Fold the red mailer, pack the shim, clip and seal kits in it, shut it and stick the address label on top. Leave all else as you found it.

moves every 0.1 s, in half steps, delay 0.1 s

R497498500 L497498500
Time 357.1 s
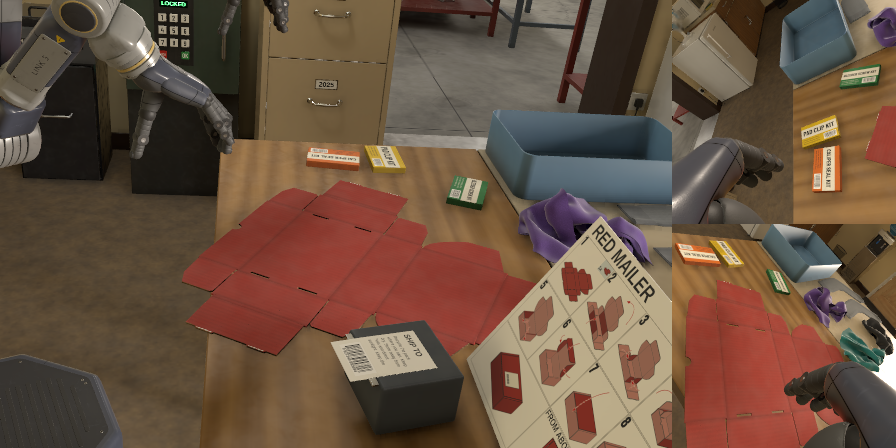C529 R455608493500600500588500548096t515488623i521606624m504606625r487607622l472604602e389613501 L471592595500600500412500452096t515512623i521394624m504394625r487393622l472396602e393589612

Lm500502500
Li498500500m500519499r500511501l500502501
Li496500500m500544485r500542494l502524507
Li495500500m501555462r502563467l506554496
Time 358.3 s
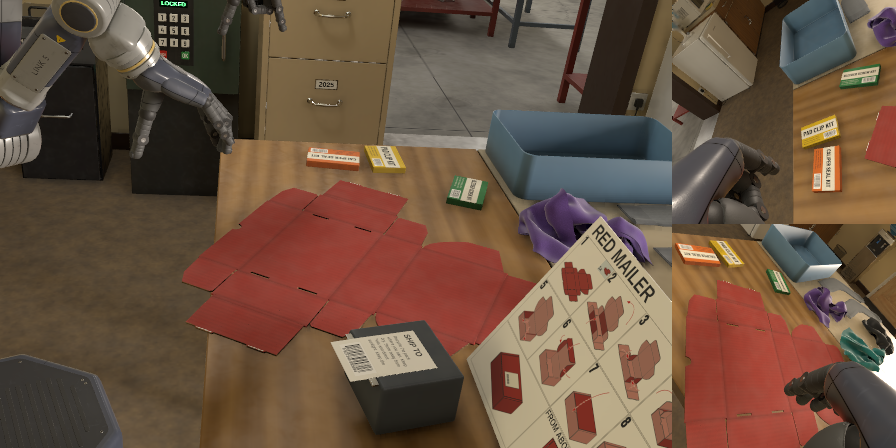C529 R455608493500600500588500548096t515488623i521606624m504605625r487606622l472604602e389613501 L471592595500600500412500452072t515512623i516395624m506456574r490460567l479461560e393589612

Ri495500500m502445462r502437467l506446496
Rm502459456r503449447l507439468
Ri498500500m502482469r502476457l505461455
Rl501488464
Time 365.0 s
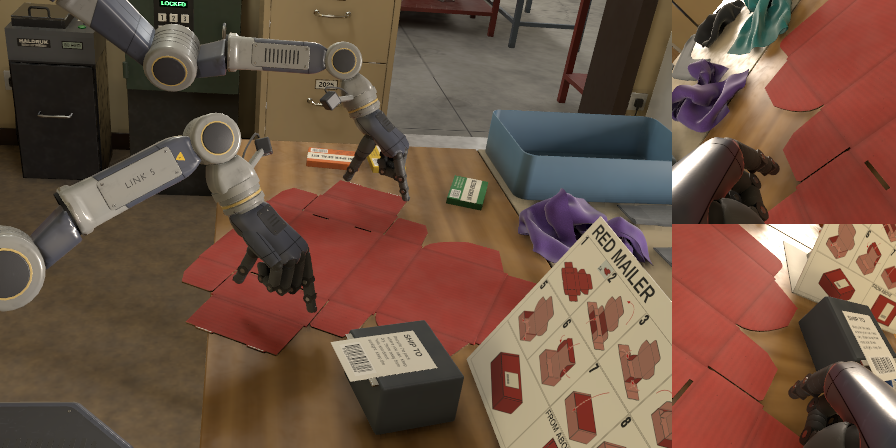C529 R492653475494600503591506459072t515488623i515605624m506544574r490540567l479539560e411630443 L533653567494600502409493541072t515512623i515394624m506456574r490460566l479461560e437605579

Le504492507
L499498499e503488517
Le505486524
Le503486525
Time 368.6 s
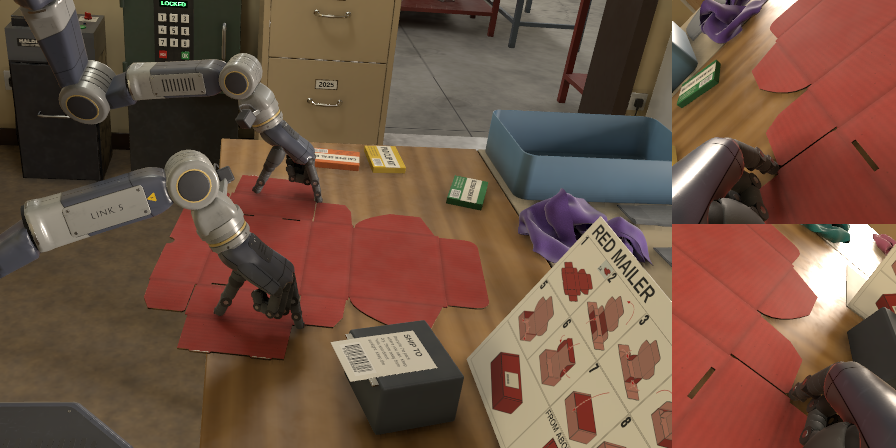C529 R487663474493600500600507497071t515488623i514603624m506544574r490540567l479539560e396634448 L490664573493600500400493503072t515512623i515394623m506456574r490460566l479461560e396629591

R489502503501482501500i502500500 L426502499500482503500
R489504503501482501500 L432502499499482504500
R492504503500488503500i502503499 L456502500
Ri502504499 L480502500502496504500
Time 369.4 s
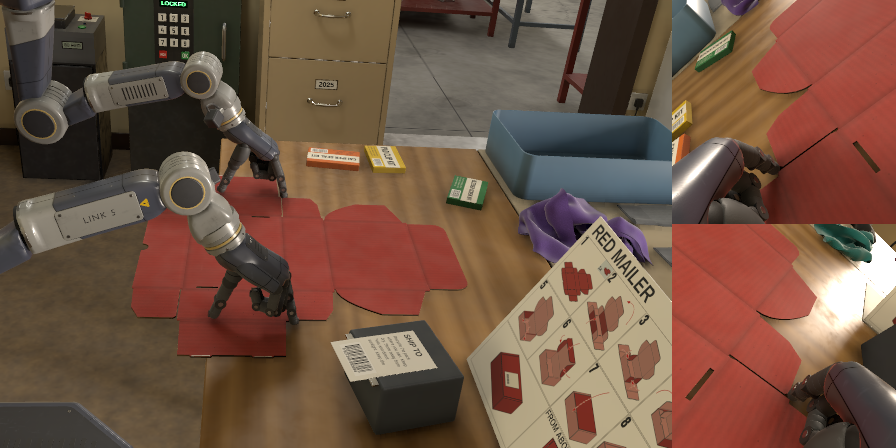C529 R486663474492600499599508509071t515488623i515604624m506544574r490540567l479539560e393634449 L476663572493600499401493490072t515512623i516395624m506456574r490460566l479461560e380634577

R506470497500496503500t500513501i500485498e528490468 L504472507499502501500i500518497
R508470500500484500500t500512499i500488495e530488463 L509470503499516499500t500489499i500513495
R510478504501470499500t500511493i500489485 L510476496497530497500t500490494i500511486
R510486507501464499500t500512486i501491485 L511484494497536497500t500487487i500507489
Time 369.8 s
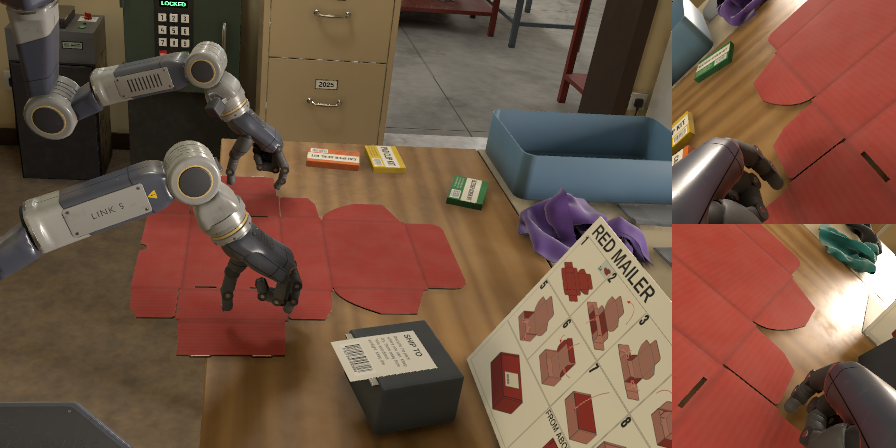C529 R487659474492600498598508518047t515503624i515586622m506544574r490540567l479539560e398633444 L477659573492600499400492498048t515498624i515414621m506456574r490460566l479461560e383634581

R512488508501462499500t501510484i500497492 L511488494497538497500t500489484i500503492
R512494508501462499500t500504491i500498495 L513492495496538496500t500496491i501502494
R513496507501462499500t499501498i500499499r500500499 L515496495496536496500t499499498i500500499
R513498507503464500500t499504500i500494498m500500499r500501498l500500498 L514498497496536496500t500496500i501505499m500500499r500500499l500500499
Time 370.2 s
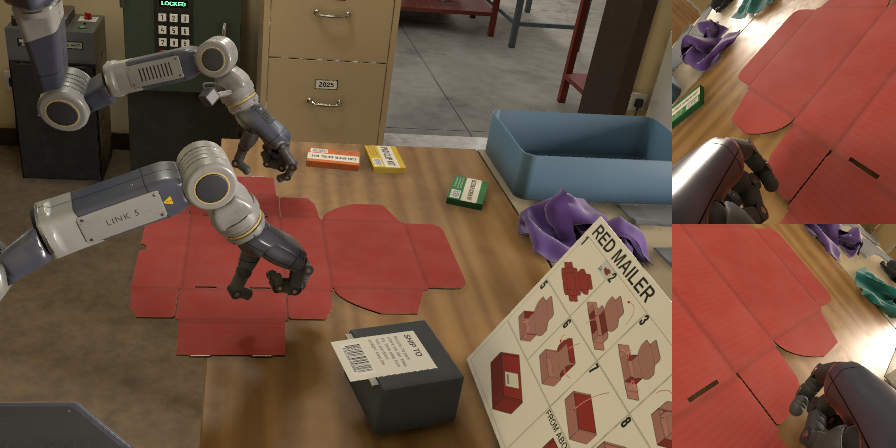C529 R490657476493600497589507545032t516514609i516579609m506544574r490540567l479539560e403630438 L481657572495600499404495527033t516486609i516421609m506456574r490460566l479461560e386632587

R513500507503464500500t500502498i500500499m501500500r500500499l500500499 L513500495496538496500t500498498i500501499m500500501r499500500e521482536
R514502505501462499500m500500501 L514502497496538496500t500498500i500503499m500500499r500500499e523482536
R514504505501462499500m500500501r500500501l500500501 L516504498497536494500t501495499i501506497m500500497r500500497l500499498e526482533
R514504505501464499500i500501500 L515504495497536494500t501501498i500499499m500500501r500500501l500500501e529480528
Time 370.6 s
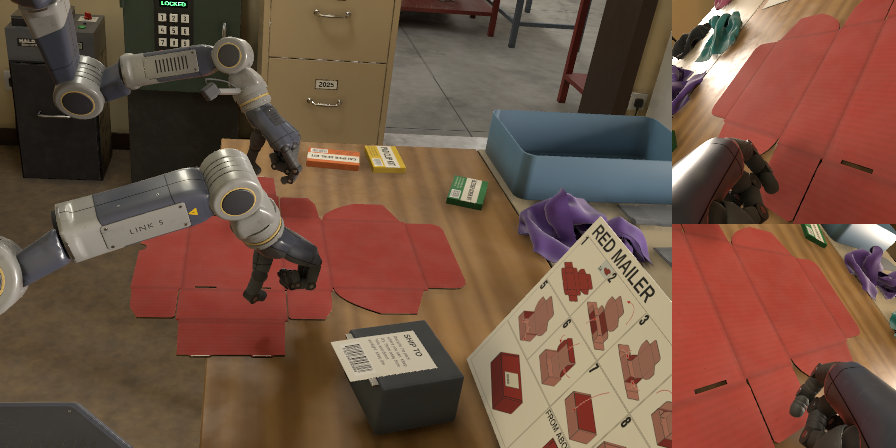C529 R494657477495600496573507569029t516516607i516578607m506544574r490540565l478539559e410626432 L484657571497600497415499553029t515484609i516423608m506456574r490460566l479461559e391628595

R513504504501464499500 L515502495496538496500m500500502r500500501l500500501
R513504504501464499500 L516502498496538496500t500503499m500500502
R513506507501464499500 L516504498496536496500
R513506507501462499500 L514506497496536496500
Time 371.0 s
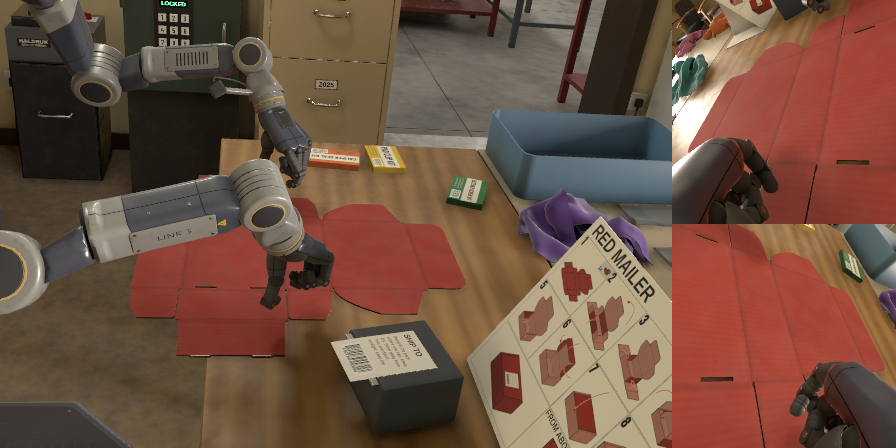C529 R497658478496600496551506586030t516516607i516578607m506544575r490540566l478539560e418621428 L488658570499600496434503575030t516484607i516422607m506456574r490460566l479461560e398623600

R514508505501462499500 L514508497496538496500
R514510505501464499500 L514510497497538494500
R514512505501464499500 L517510497497536494500
R513512504501462499500 L517510497497536497500
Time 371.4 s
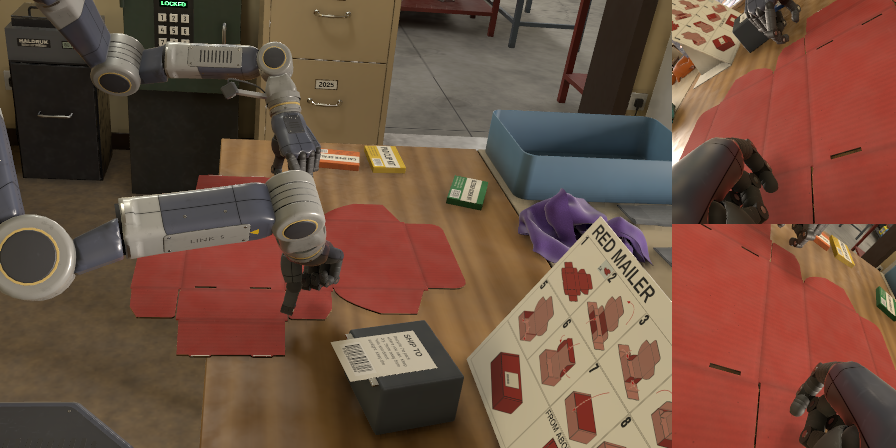C529 R501661480498600496525505597030t516516607i516578607m506544575r490540566l478539560e426616428 L492660569501600493457507590030t516484607i516422607m506456574r490460566l479461560e406618603

R514512505501462499500 L514512497497538497500
R514514505501464499500 L514514497497538494500
R511516505501466499500 L514512497497534494500
R506520503500478500500 L508506497497520497500
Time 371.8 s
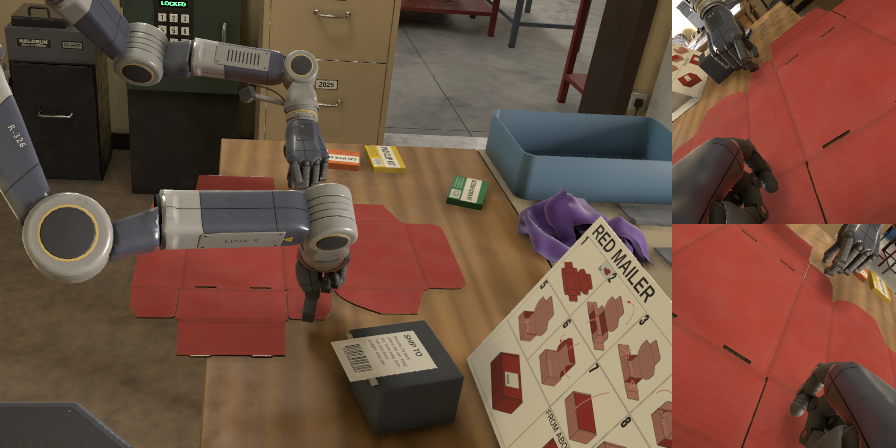C529 R504664481500600496497504600030t516516607i516578607m506544575r490540566l478539560e435611431 L496663568501600490485510598030t516484607i516422607m506456574r490460566l479461560e417612602

R500524500
R497524500
R496522499 L496498502
R496520496
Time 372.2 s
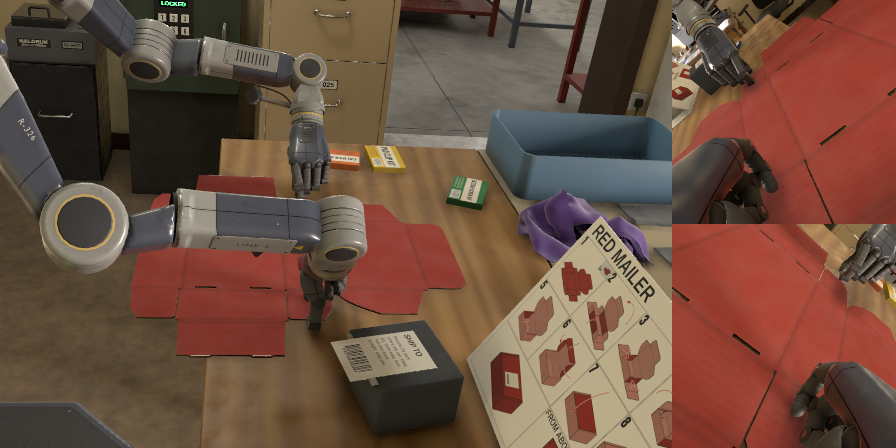C529 R505668482501600497490503599029t516516607i516577605m506544575r490540566l478539560e439609434 L497663568501599489490511599030t516484607i516422607m506456574r490460566l479461560e421610601

R496518496i499502504
hold
Rt500499500i499503505
Ri499504506 L499500499
L497510500
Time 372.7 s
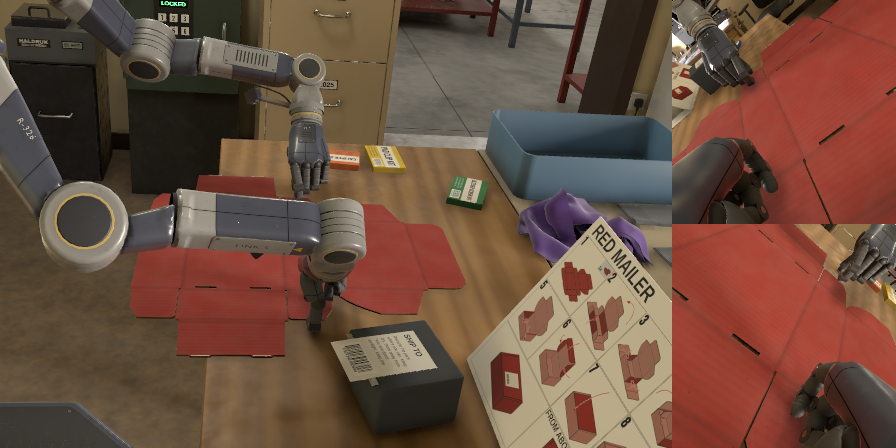C529 R505668482501600498490502600029t516516607i517576605m506544575r490540566l478539560e439609435 L496664568501599489490511599030t516484607i516422607m506456574r490460566l479461560e421610601

Ri498505506 L496518502
Ri498506506 L494518500
Ri498506506 L497514497
Ri498507507 L500508492
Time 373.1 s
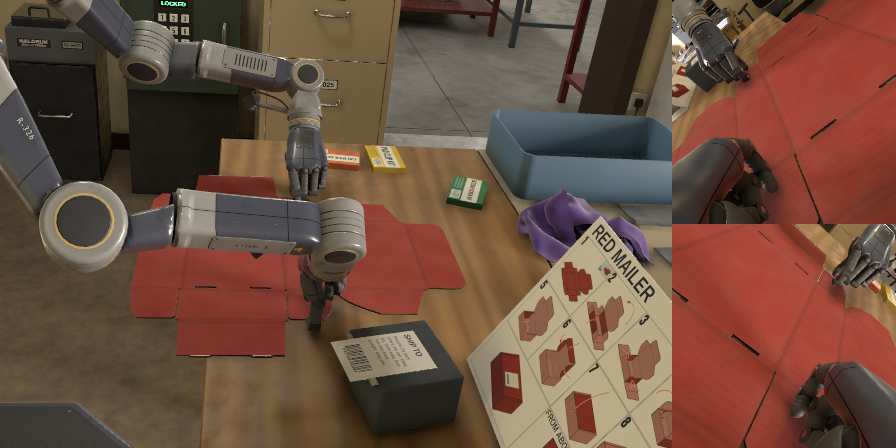C529 R505668482501600499490501600030t516515607i516576606m506544575r490540566l478539560e439609435 L496667569501599489490511599030t516484607i516422607m506456574r490460566l479461560e421610601

L501504484
Ri498508506 L501504482
L501504484
Ri498509506 L501504490
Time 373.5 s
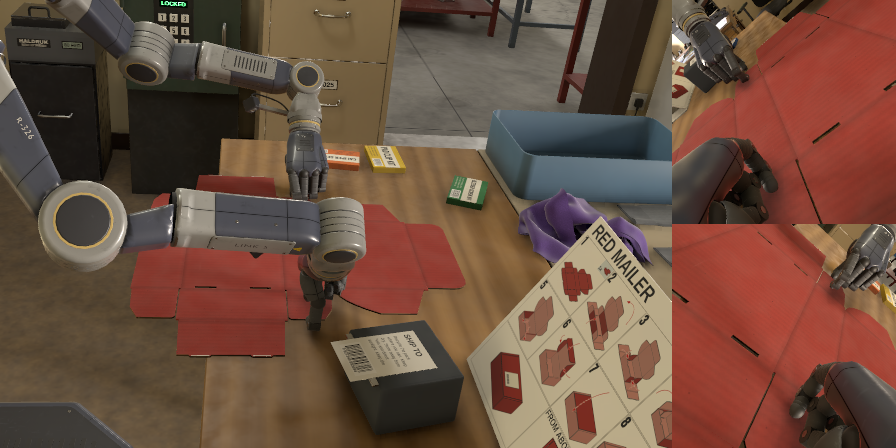C529 R505667482501600499490501600030t516515607i516576607m506544575r490540566l478539560e439609435 L496667566501599490490511599030t516485607i516422607m506456574r490460566l479461560e421611600

L500504492
Ri498510506 L500500492
L500496492t499499499
Ri498511506 L500492492
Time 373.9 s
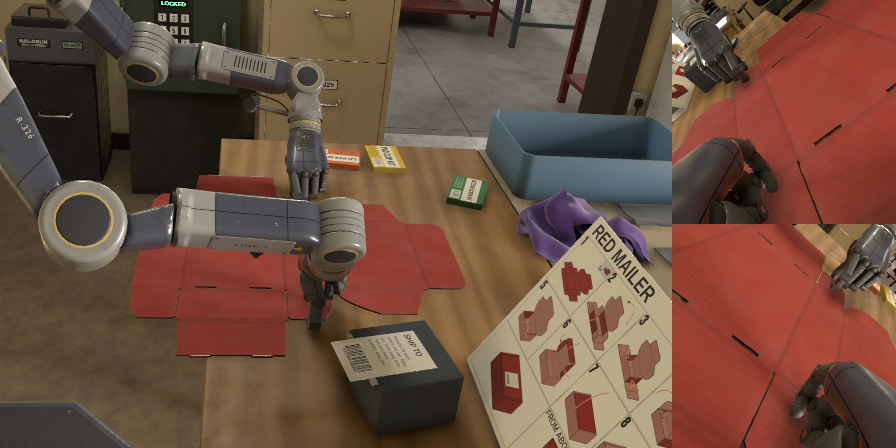C529 R505667482501600499490501600030t516515607i516576607m506544575r490540566l478539560e439609435 L496667566501599490490510599032t516486608i516422607m506456574r490460566l479461560e421611600

L500484492500500500500
L500474489t499497498e502494510
Ri498512505 L501468484
L504460473497502500500t499496498
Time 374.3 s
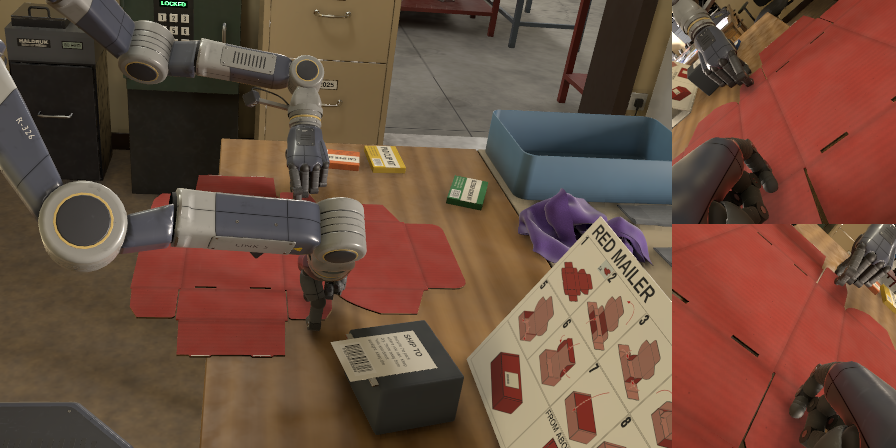C529 R505667482501600499490501600030t516515607i516577607m506544575r490540566l478539560e439609434 L496663565501599490490510599032t516486608i516422607m506456574r490460566l479461560e421610601

Ri498513505 L503456462492502500500
L503458448482500499500
L506464439474500498500
L508478431469502498500
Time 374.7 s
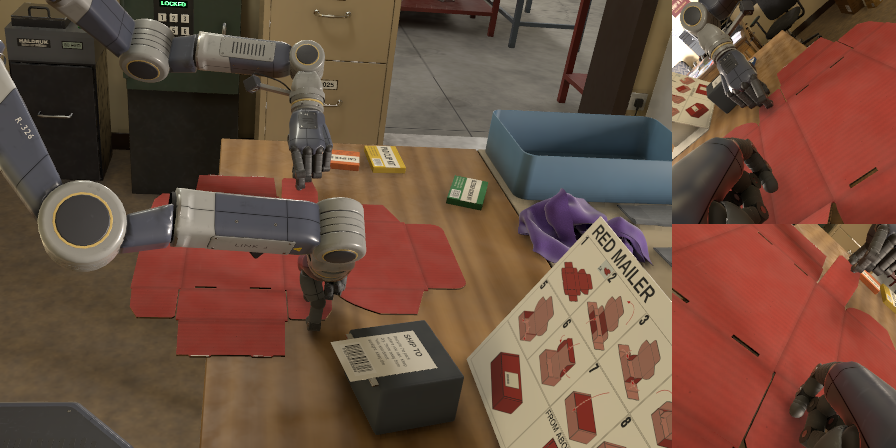C529 R505667482501600499490501600030t516515607i516577607m506544575r490540566l478539560e439609434 L497653559503598481489519598031t516485607i516422607m506456574r490460566l479461560e422610601

Ri497513505 L510496426467502499500t499497499
L508502433466500498500t500499499
L504510440466500495500t500500499
L503528450470500496500t500501500
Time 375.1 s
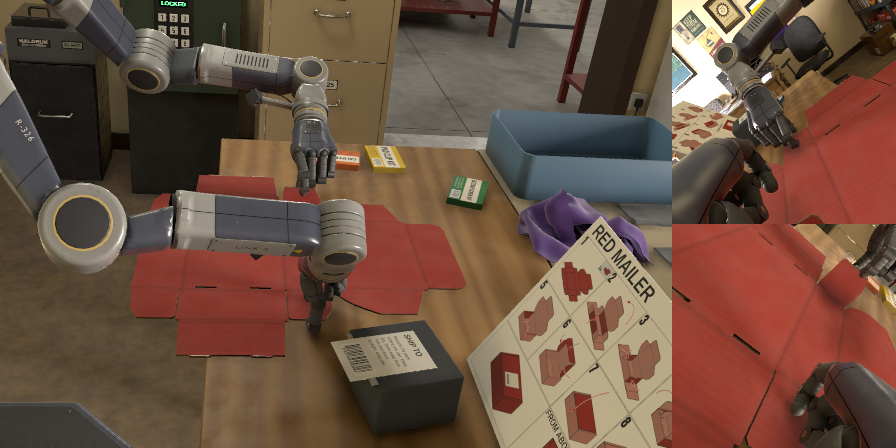C529 R505667481500600499490501600031t516515607i516579607m506544575r490540566l478539560e439609434 L499651543504591459491541591027t515481606i516422607m506456574r490460566l479461560e423613595

L503540459474500498500t500502500
L504550470482500499500
Ri498511505 L501550482490500499500t501503500
L501530493496498499500
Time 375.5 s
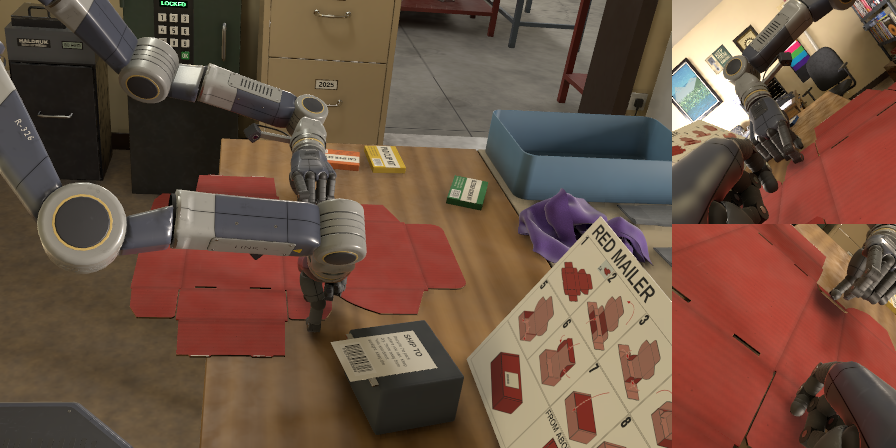C529 R505667481501600499490501600031t516515607i516579607m506544575r490540566l478539560e439609434 L500660534505583444492556582028t515482606i516422607m506456574r490460566l479461560e425614587

Lt500503500
L497518497
L497518497
R496522502496500502500 L496518499496502502500t499504500
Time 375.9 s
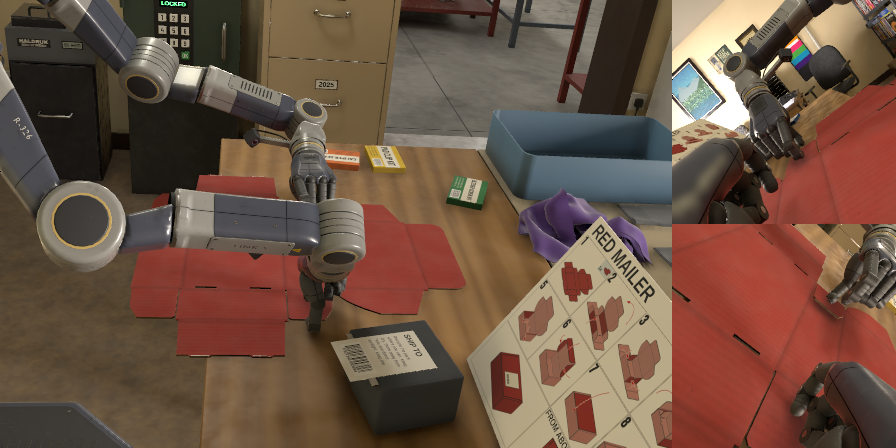C529 R505667481501600499490501600031t516515607i516579607m506544575r490540566l478539560e439609435 L500660534507583445491556583029t517483607i516422607m506456574r490460566l479461560e426614586

R494512503509500503500e497502497
R494504506521500504500
R496504510517500502500i498509504
R496504516i499503501 Lt498504500
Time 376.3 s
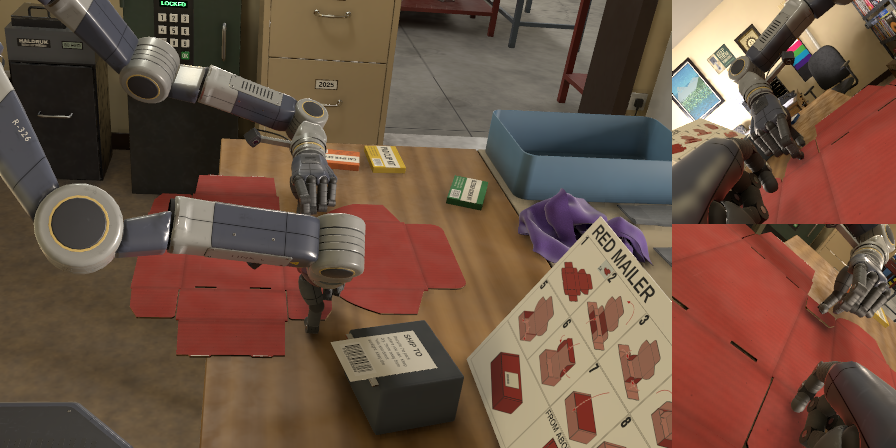C529 R505667482499599510490490599035t516515607i514587611m506544575r490540566l478539560e439610434 L500660534506583445491556583029t517483607i516422607m506456574r490460566l479461560e426614586

R496504518i500499500
R496504516i500496499 Lt497505500
R499502510t500502500i500496502
R497502509t500506499i501490500m500500498r500500499l501500499
